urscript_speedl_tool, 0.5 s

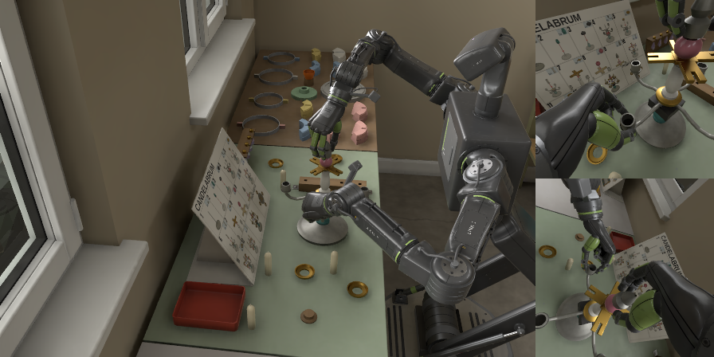R 155 817 1312, 0 100 1, -69 1 -72, 32, tips 14 23 124, 24 71 125, 6 70 125, -10 41 57, -22 41 52. L 139 945 1192, 23 85 47, 89 0 -45, 11, tips 15 -29 124, 16 -66 125, 7 -45 63, -10 -43 56, -22 -42 51. Base. Camera 1106, -1 57 82, 100 2 0

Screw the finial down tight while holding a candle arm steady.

speedl(in_tool([0.000, 0.003, -0.001, -0.01, -0.01, -1.88]), a=5) # right
rq_move(164) # right
set_thumb([0.002, -0.003, 0.000]) # right
set_index([0.000, 0.002, 0.000]) # right
set_middle([0.002, 0.002, 0.000]) # right
set_ring([0.000, -0.001, 0.012]) # right
set_little([-0.002, -0.001, 0.009]) # right
speedl(in_tool([0.000, 0.000, 0.000, 0.00, 0.00, 0.00]), a=5) # left
rq_move(255) # left
set_thumb([0.000, 0.000, 0.000]) # left
set_index([0.000, 0.000, 0.000]) # left
set_middle([0.000, 0.000, 0.000]) # left
set_ring([0.000, 0.000, 0.000]) # left
set_little([0.000, 0.000, 0.000]) # left
set_base([0.000, 0.000, 0.000])
